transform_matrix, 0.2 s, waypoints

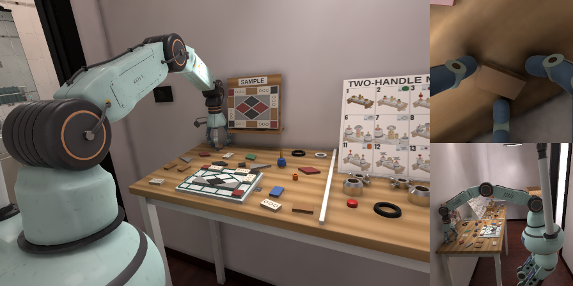R 644 86 16, 1 1 -100, 93 36 1, 53, tips 0 -35 146, 30 17 146, -30 17 147. Base. Camera -230 -426 348, 81 49 -30, 49 -87 -11
matrix: -0.361 0.933 0.006 0.644 0.933 0.361 0.007 0.086 0.005 0.008 -1.000 0.016; gripper: 0.053; thumb: 0.000 -0.035 0.146; index: 0.030 0.017 0.146; middle: -0.030 0.017 0.147
base: 0.000 0.000 0.000

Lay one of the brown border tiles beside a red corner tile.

matrix: -0.361 0.933 0.006 0.644 0.933 0.361 0.007 0.086 0.004 0.008 -1.000 0.016; gripper: 0.044; thumb: 0.000 -0.031 0.146; index: 0.026 0.015 0.146; middle: -0.025 0.014 0.147
